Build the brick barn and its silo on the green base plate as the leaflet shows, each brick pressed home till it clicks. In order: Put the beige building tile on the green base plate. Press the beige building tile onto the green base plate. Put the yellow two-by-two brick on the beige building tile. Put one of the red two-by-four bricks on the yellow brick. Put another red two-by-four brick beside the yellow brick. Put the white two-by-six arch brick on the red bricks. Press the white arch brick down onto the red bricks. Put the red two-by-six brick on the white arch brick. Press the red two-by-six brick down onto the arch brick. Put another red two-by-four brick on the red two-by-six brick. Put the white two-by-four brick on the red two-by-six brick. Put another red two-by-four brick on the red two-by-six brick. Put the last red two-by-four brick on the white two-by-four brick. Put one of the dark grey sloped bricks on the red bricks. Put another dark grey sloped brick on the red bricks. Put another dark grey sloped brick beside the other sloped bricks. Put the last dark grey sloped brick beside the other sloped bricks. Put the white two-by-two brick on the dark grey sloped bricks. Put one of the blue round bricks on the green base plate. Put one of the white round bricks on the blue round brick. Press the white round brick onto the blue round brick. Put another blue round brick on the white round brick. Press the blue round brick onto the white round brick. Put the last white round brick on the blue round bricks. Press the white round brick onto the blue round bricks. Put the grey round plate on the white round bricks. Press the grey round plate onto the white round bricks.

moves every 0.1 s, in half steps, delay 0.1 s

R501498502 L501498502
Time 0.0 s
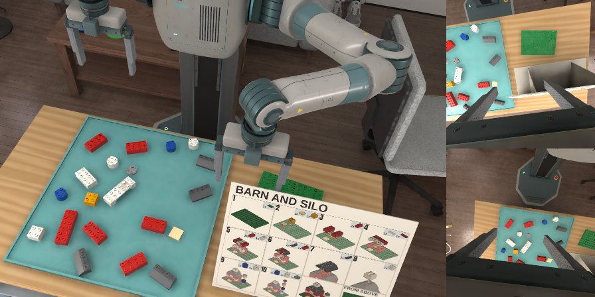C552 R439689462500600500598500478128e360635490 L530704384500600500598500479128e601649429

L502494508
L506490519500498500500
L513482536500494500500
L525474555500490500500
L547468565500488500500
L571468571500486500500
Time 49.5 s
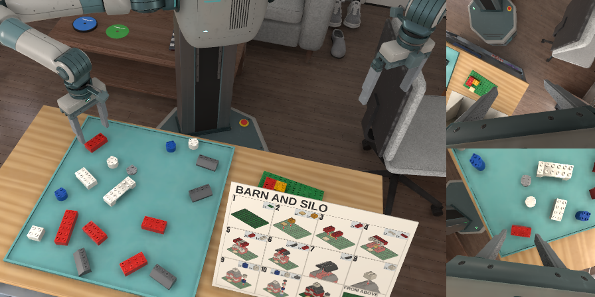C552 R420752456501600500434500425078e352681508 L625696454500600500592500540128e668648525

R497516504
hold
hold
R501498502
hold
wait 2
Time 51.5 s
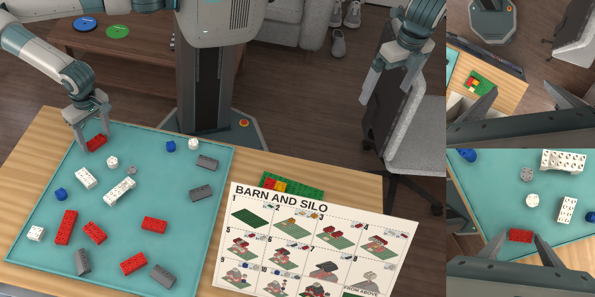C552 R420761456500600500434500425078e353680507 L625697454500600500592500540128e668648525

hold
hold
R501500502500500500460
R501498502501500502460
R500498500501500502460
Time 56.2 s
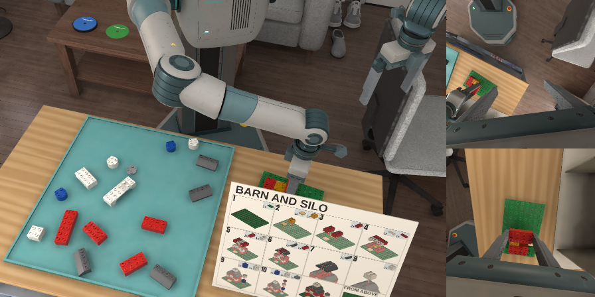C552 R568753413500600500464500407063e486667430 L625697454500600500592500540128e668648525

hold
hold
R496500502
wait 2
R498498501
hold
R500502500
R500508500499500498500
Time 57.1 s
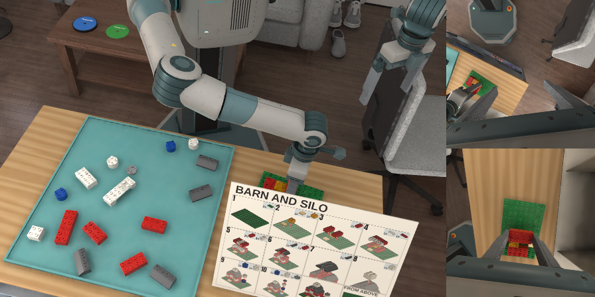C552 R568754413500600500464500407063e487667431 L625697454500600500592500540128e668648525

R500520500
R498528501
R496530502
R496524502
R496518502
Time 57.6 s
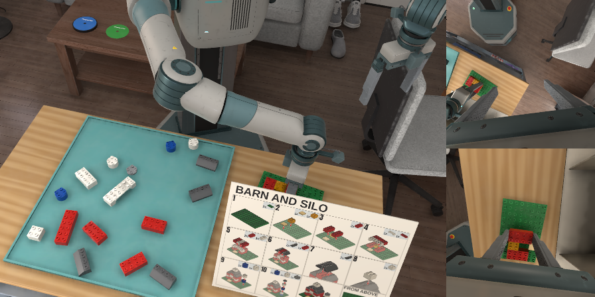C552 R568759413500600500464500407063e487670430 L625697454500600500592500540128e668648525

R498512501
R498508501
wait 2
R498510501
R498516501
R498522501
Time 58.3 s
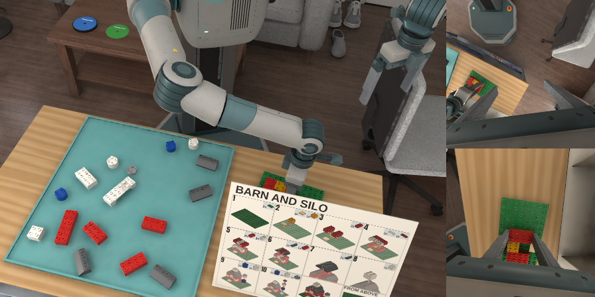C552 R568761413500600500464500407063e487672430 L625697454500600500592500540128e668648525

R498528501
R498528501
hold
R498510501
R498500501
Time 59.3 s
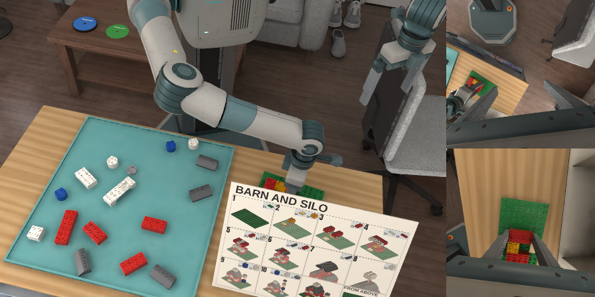C552 R568762413500600500464500407063e487672430 L625697454500600500592500540128e668648525

hold
hold
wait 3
R495496503
hold
hold
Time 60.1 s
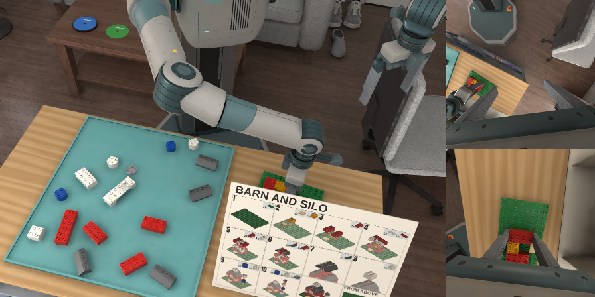C552 R568762413501600500464500407063e487672430 L625697454500600500592500540128e668648525

hold
hold
R498500501
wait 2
R496500502500500500510
hold
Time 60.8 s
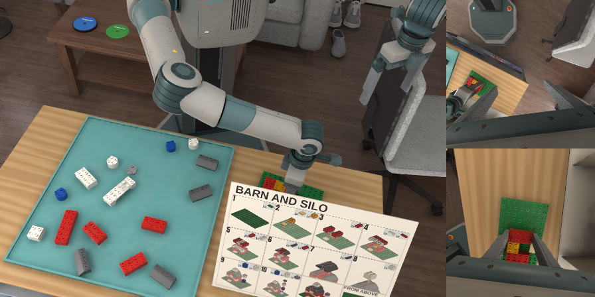C552 R568762413501600500464500407063e487672430 L625697454500600500592500540128e668648525

hold
hold
R498498501
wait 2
R499486503
R496470502
R487444505
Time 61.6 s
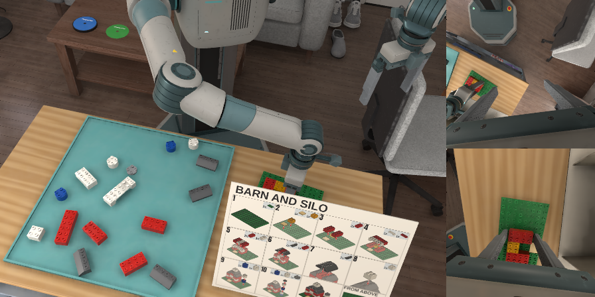C552 R568762413500600500464500407073e487672430 L625697454500600500592500540128e668648525

R472426511500502500536
R440422519500504500500
R410432527500506500500
R385450531500508500500
R372466533502508499500
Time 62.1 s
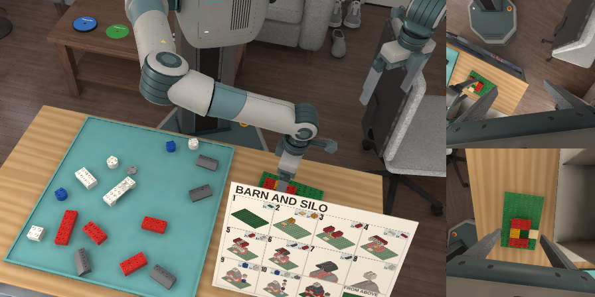C552 R560749415501600499462499407109e477663429 L625697454500600500592500540128e668648525

R367480532503510501500e377472496
R363488529503510501500
R361492526501512502500
R359494522501512502500
R361494517501512502500
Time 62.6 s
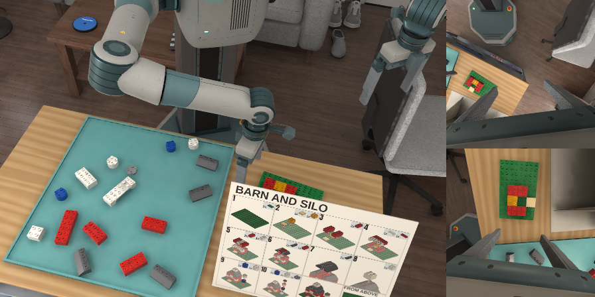C552 R533744421501600499456499410109e450656428 L625697454500600500592500540128e668648525

R361496512503510501500
R361496508503510501500e375498534
R359496504503512501500
R361494501501512502500
R362496498501512502500
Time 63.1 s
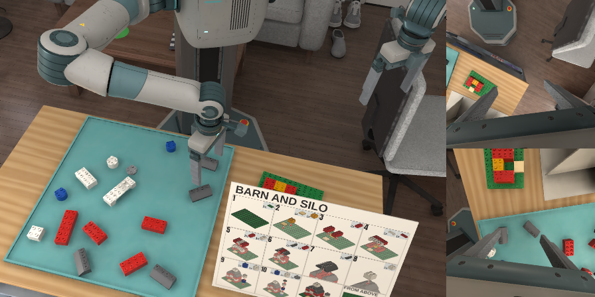C552 R505743422501600499449500414109e422655434 L625697454500600500592500540128e668648525

R362496493501510502500
R362496489501512502500e390510562
R363496483501512502500
R363498479501512502500
R366504475501510502500
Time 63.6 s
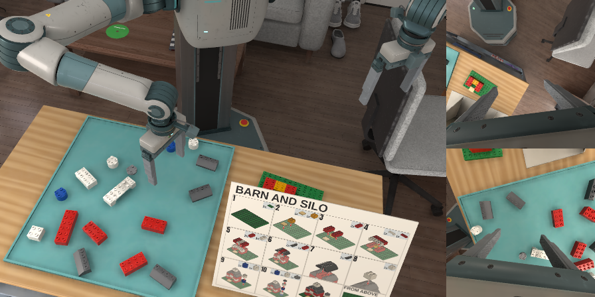C552 R476743420501600500442500419109e396658446 L625697454500600500592500540128e668648525

R369512473501508502500
R378526473499506503500e438526554
R395538475e451524545
R427548483
R458550489
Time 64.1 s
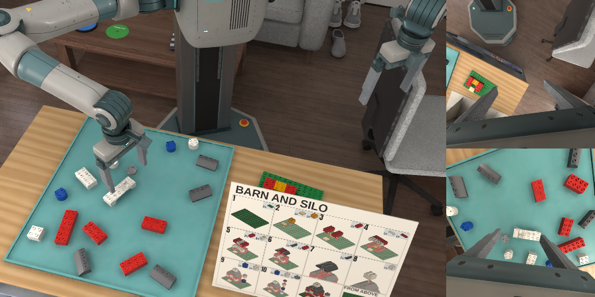C552 R450746414500600500438500422109e379663460 L625697454500600500592500540128e668648525

R482540496
R493528499500502500500
R498514501
hold
hold
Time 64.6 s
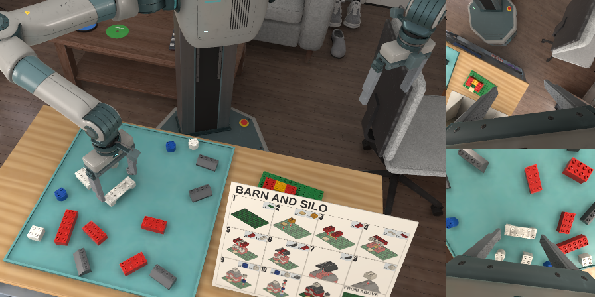C552 R444754412500600500437500422109e377666461 L625697454500600500592500540128e668648525

hold
hold
hold
R501498502
R504498503
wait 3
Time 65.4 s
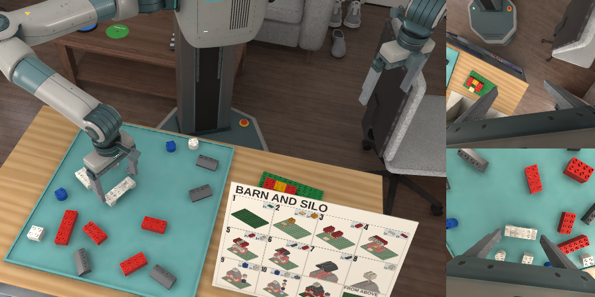C552 R445755412500600500437500423109e378667461 L625697454500600500592500540128e668648525

hold
R498512501
R498524501
R498534501
R499534503
R499528503
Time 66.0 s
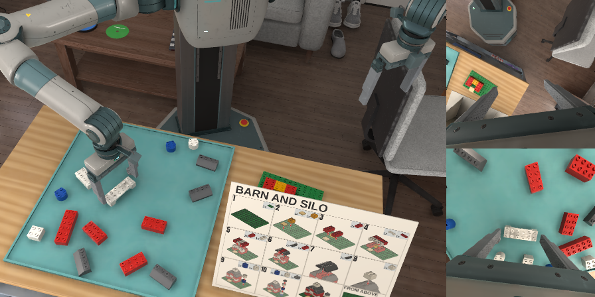C552 R445758412500600500437500423109e378668460 L625697454500600500592500540128e668648525

R501518502
hold
R501504502
hold
R499498503500498500460
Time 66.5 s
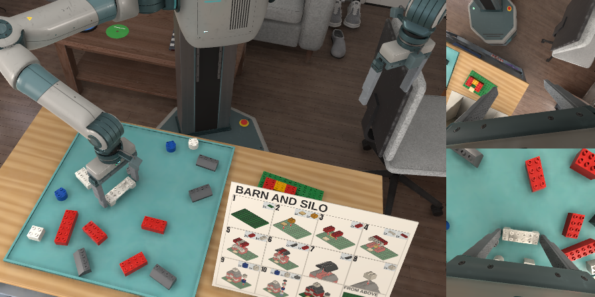C552 R445762412500600500437500423109e379669460 L625697454500600500592500540128e668648525

R499498503500498500460
R501498502500500500460
R500498500498500501490
R500498500498500501490
R499498503500500500490
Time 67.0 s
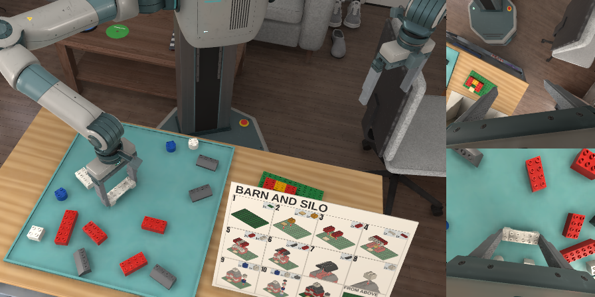C552 R445762412500600500437500422095e379669460 L625697454500600500592500540128e668648525

hold
hold
hold
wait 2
R501486502
R504470503
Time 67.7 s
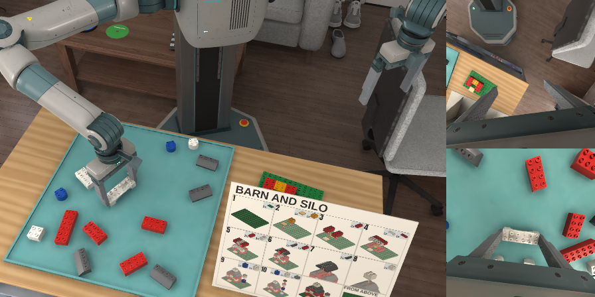C552 R445762412500600500437500422095e378670460 L625697454500600500592500540128e668648525

R515444506500502500500e505474497
R532428512500508500500
R565426519500516500500
R595436528500526500500
R617454532500534500500e571468438
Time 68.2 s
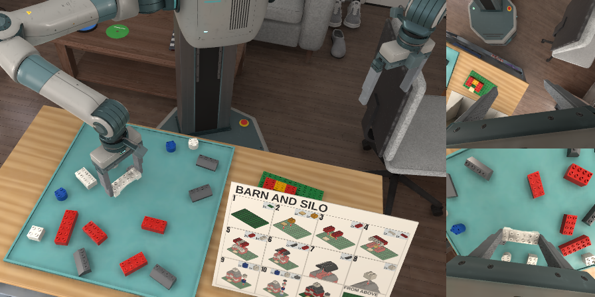C552 R451751414500600500433500426095e380665459 L625697454500600500592500540128e668648525

R629468532500542500500e585466431
R634480529500546500500e595470428
R635486526500546500500e608472427
R635490522502546499500
R637492517501548497500
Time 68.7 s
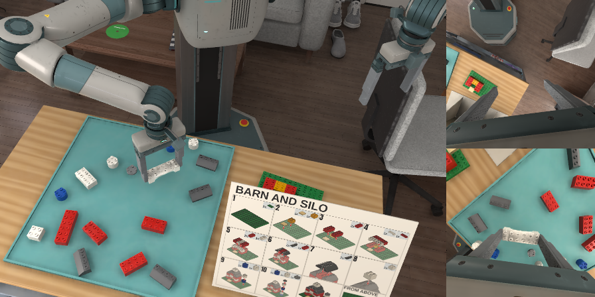C552 R478745420499600500413499450095e397658446 L625697454500600500592500540128e668648525

R638492511499548498500
R638492507499548498500
R638492502499548498500e633486452
R638492498499548498500
R637492491499548498500
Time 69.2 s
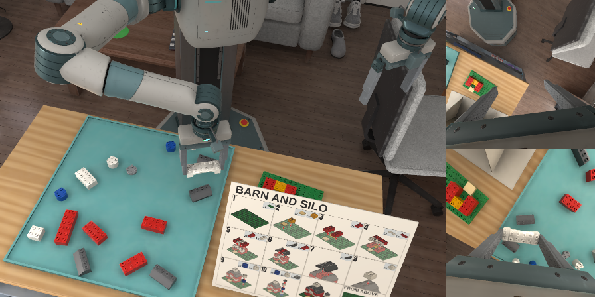C552 R507744422499600500402499483095e423655434 L625697454500600500592500540128e668648525

R636492487499548498500
R634494482499548498500
R634496479499546498500
R633502473499544498500
R630508470497540499500
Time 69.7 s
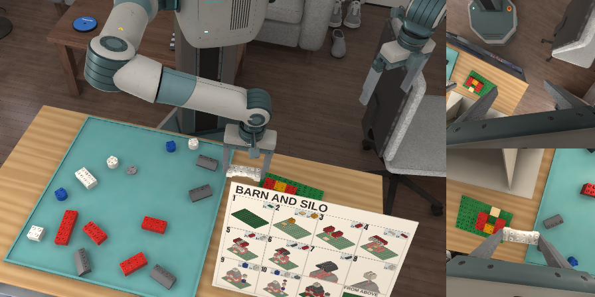C552 R536743418499600501401499517095e451654428 L625697454500600500592500540128e668648525

R619524467497532499500e625526504
R602536469496522497500
R572546477
R540550485
R514542492
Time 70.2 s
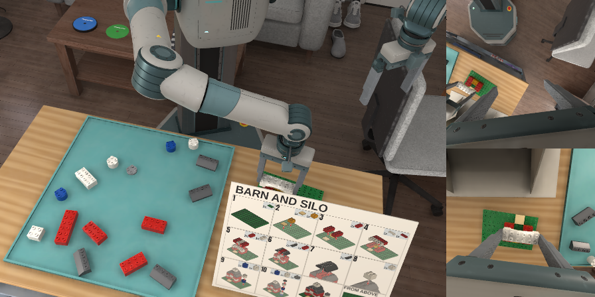C552 R558750413500600500406499535095e476660429 L625697454500600500592500540128e668648525

R501530497
R497514499500500500500
hold
R498500501
hold
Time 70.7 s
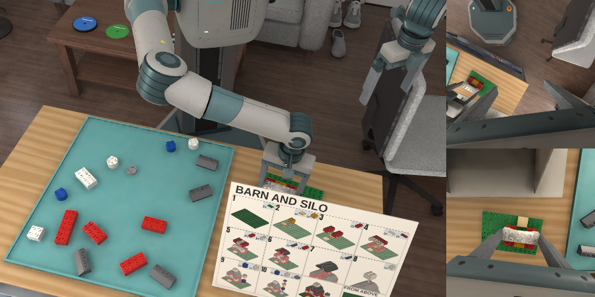C552 R559755412500600500407500535095e478664429 L625697454500600500592500540128e668648525

hold
hold
hold
hold
R495498503
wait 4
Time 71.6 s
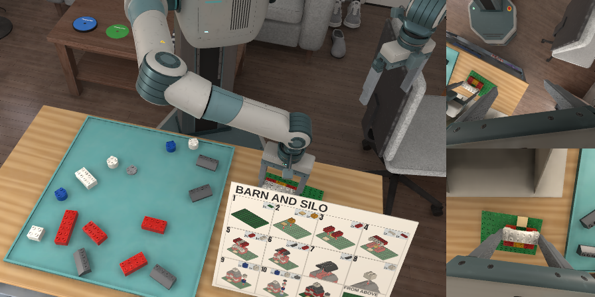C552 R559755412500600500406500535095e478664429 L625697454500600500592500540128e668648525

R498502501
R497506499
R498510501
R496512502497500499500
R496510502
hold
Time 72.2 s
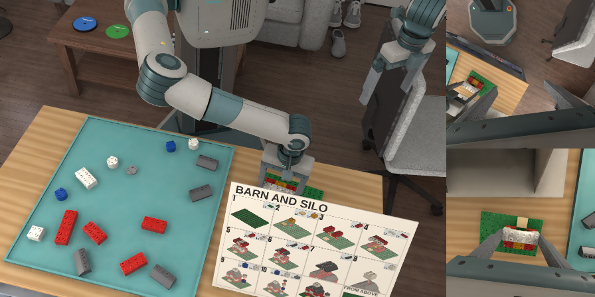C552 R559757412500600500406500535095e478665429 L625697454500600500592500540128e668648525

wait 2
R498510501
R498514501
R498518501
R496522502
R496524502
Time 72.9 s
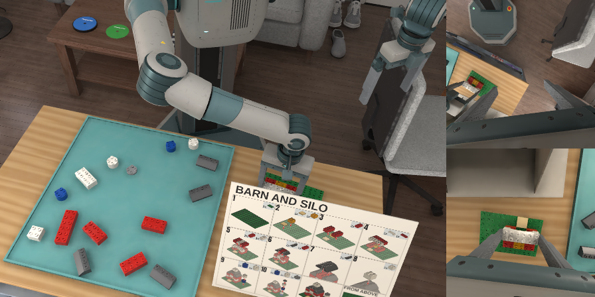C552 R559757412500600499406500535095e478665429 L625697455500600500592500540128e668648525

R496522502
R496514502
R496506502
R496504502
R496502502
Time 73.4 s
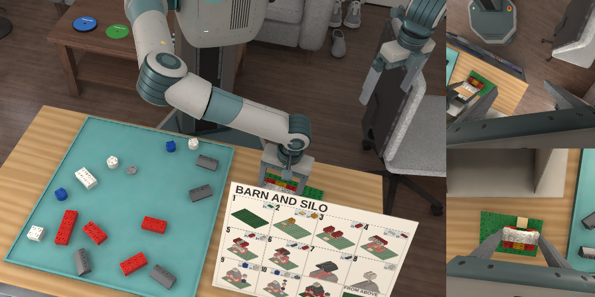C552 R559757412500600499406500535095e478665429 L625697454500600500592500540128e668648525

hold
hold
hold
R496502502500500500510
hold
hold
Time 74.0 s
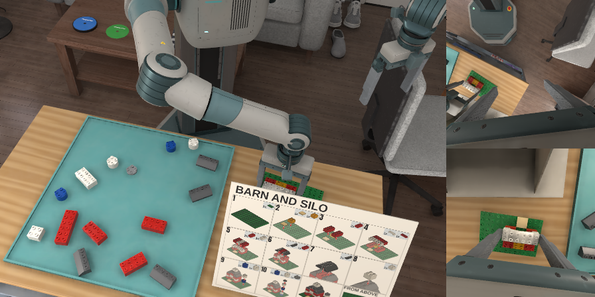C552 R559757412500600499406500535105e478665429 L625697454500600500592500540128e668648525

hold
R499484503
R498464501
R498456501
R498466501502500499500
hold
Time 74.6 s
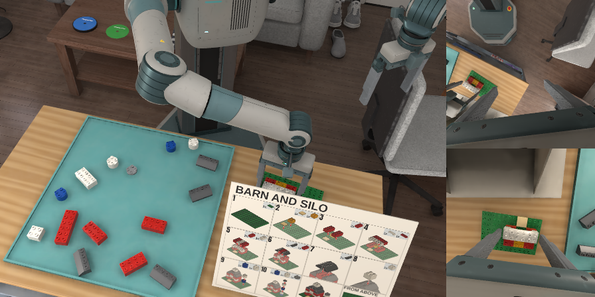C552 R559753412500600499406500535105e478663429 L625697454500600500592500540128e668648525

hold
hold
hold
R499498503500500500461
hold
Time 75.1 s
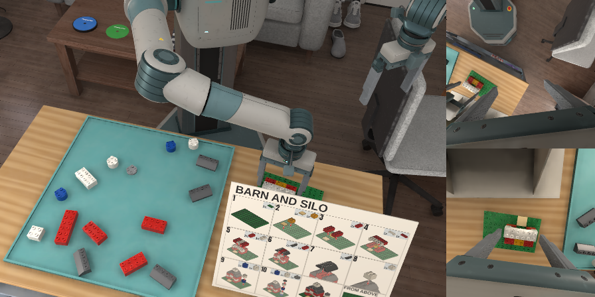C552 R559751412500600500406500535105e477662429 L625697454500600500592500540128e668648525

hold
hold
R496502502
R496508502
R496518502
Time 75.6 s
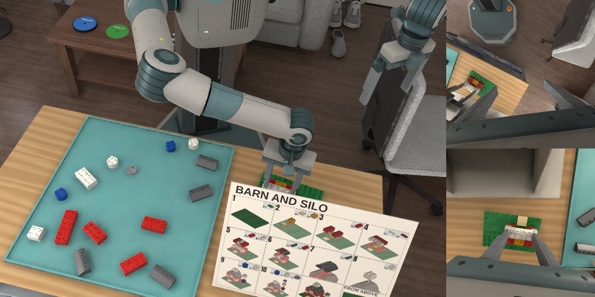C552 R559751412500600500406500535066e478662429 L625697454500600500592500540128e668648525

R498524501
R498524501
hold
hold
hold
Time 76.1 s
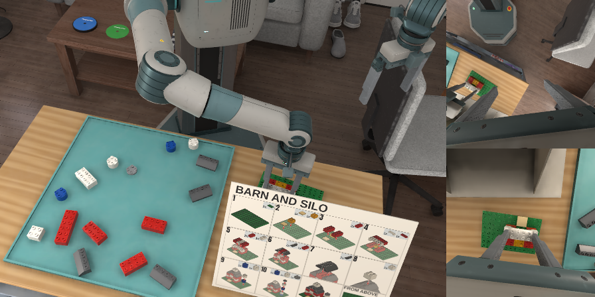C552 R559754412500600500406500535066e478663429 L625696455500600500592500540128e668648525

R498504501
R495490503
R481462506500504500500
R458434514500506500540
R423426522500512500540
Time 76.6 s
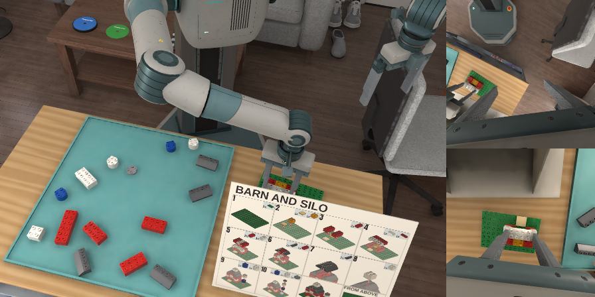C552 R557751412500600500407500536066e477663429 L625697454500600500592500540128e668648525

R394440531500518500540
R373462531500526500515e380456502
R365478528500530500500e376464506
R360490524503534501500
R358496523503538501500
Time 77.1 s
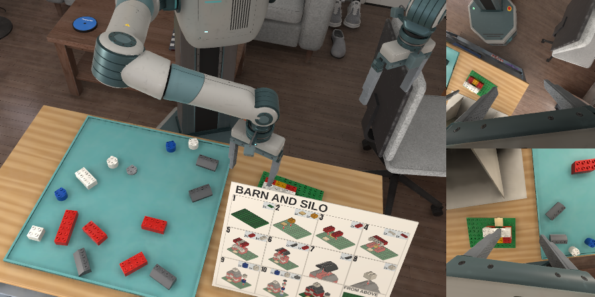C552 R535741417501600499414501550106e456652429 L625697454500600500592500540128e668648525

R357498517503540501500
R356500512501540502500
R355500506501540502500
R356500499501538502500e376500540
R357500494501538502500e377504547
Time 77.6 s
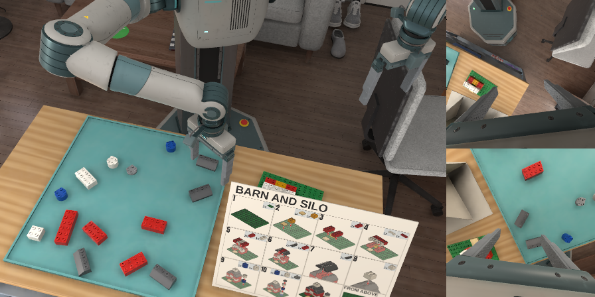C552 R505741419500600499431501572110e427650433 L625697454500600500592500540128e668648525

R359500488501538502500e382508551
R361500483501540502500e388514554
R360500476501540502500e395516558
R360500469500538500500e403516560
R362500464500538500500
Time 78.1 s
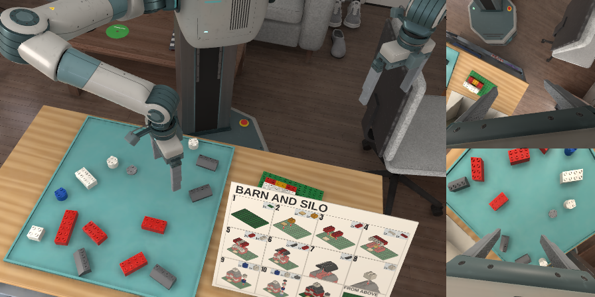C552 R476741415500600500454500589110e402651444 L625697454500600500592500540128e668648525

R366500459500538500500
R368500454501538502500
R371500447499538503500
R373500442499540503500
R375502438499540503500e468514529
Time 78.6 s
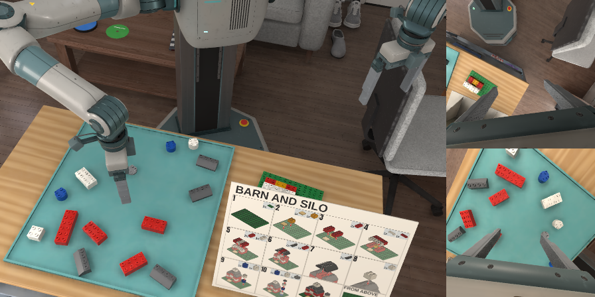C552 R449741405500600500480500598110e384656456 L625697454500600500592500540128e668648525

R377504433498538501500e476512522
R379508429498532501500e489512508
R383516427498528501500e497514499
R395528429499520503500
R410540435499514503500
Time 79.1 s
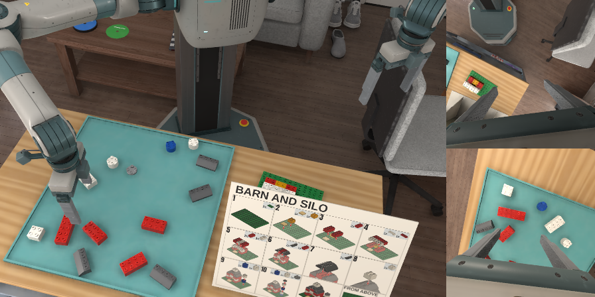C552 R424744390501600501505499600110e379659461 L625697454500600500592500540128e668648525

R438550454
R465552474
R485542490
R496528497
R500514500
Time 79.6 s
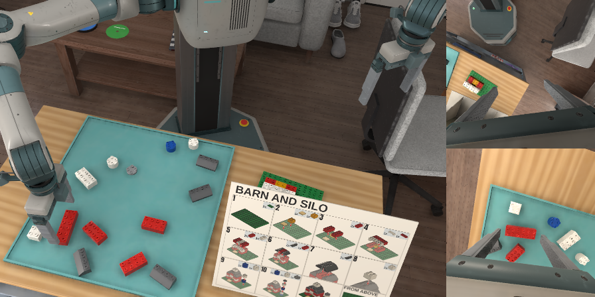C552 R413753382500600501509499600110e381664458 L625697454500600500592500540128e668648525

hold
hold
hold
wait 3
R504498503
hold
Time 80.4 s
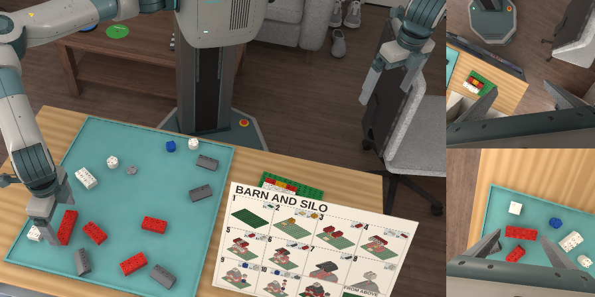C552 R413755382499600500509500600110e381665458 L625697454500600500592500540128e668648525

hold
hold
hold
R504510503
R505522504499500498500
R505532504
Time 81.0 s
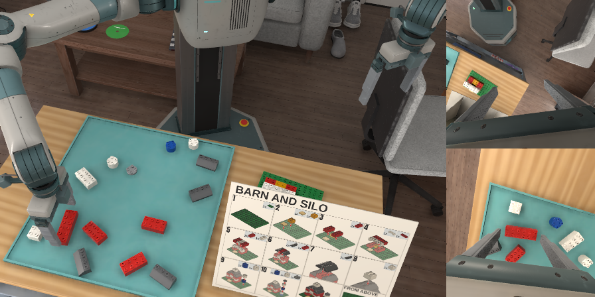C552 R414756382500600500509500600110e381665458 L625697454500600500592500540128e668648525

R502532504
R501526502
R501518502
R501508502
hold
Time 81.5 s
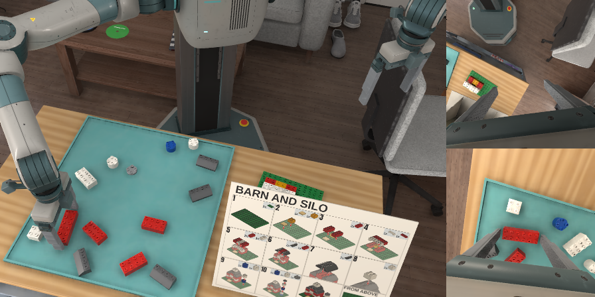C552 R414762382500600500509500600110e381667457 L625697454500600500592500540128e668648525

hold
R499498503500500500460
R501498502500500500460
R501498502500502500460
R501498502500500500490
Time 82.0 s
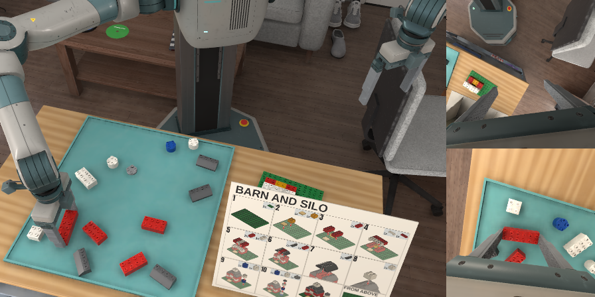C552 R414762382500600500510500600095e381668457 L625697454500600500592500540128e668648525

R501498502500500500490
R501498502500500500490
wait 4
R499484503
R502468504
R508436507
R521414514498498501500e498464505
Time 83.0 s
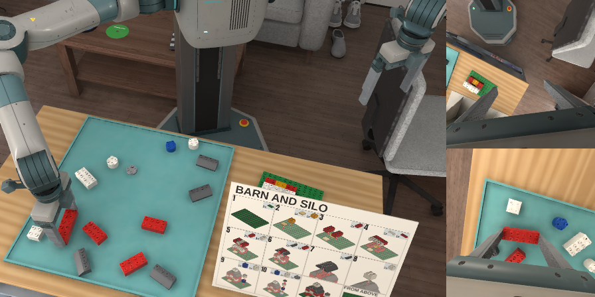C552 R414761382500600500510500600095e381667457 L625697454500600500592500540128e668648525

R550410530500492500500e499458507
R580422547500486500500
R605444559501480502500
R620462565500472500500
R627474565502466499500
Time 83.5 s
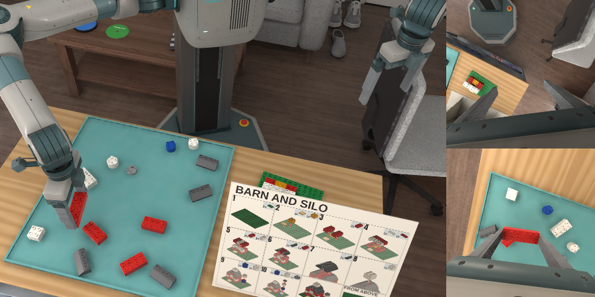C552 R425745389500600499503501600095e380660460 L625697454500600500592500540128e668648525

R629482566502462499500e537480468
R631488565502462499500e549478460
R633492564502460499500e554476457
R634492561502460499500e563478452
R635492559502460499500e570480448
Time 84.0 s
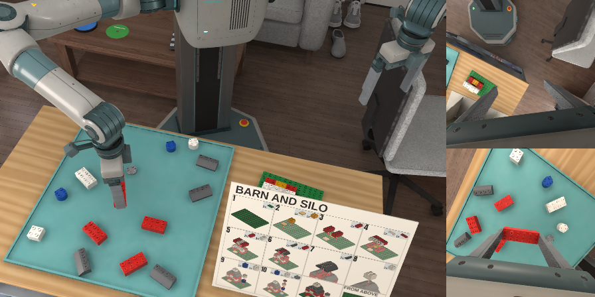C552 R452742402499600499477501597095e387655454 L625697454500600500592500540128e668648525

R635492556501460497500e578482446
R636492553501460497500e588480445
R635492551502460499500e597480445
R636492549502460499500e605484445
R638492543500460500500e614484447
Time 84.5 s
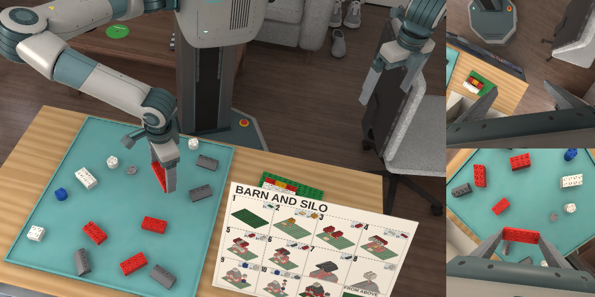C552 R480740413500600500450500587095e403650443 L625697454500600500592500540128e668648525

R637492539499460498500e619488451
R640492535499460498500e624492455
R640492531501460497500e627496461
R641492525501460497500
R643492520501460497500
